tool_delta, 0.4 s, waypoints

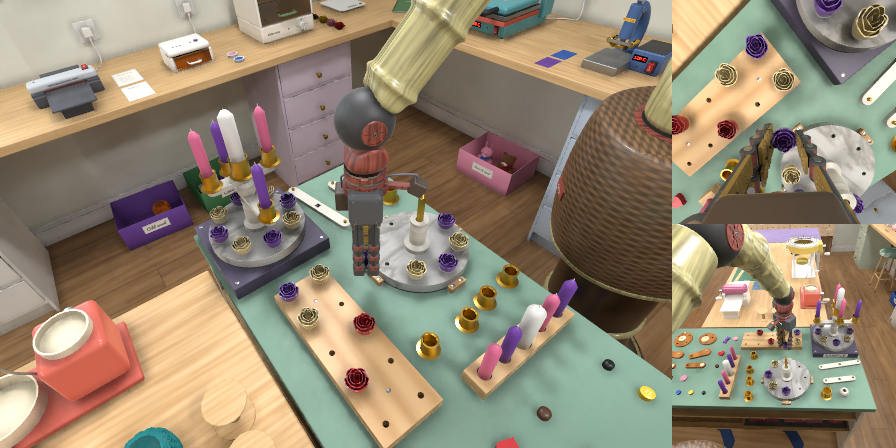R 17 543 465, -1 100 -1, 4 1 100, 34. Camera 639, -5 70 71, 100 7 0

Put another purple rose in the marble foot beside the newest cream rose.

R461540513499499500495
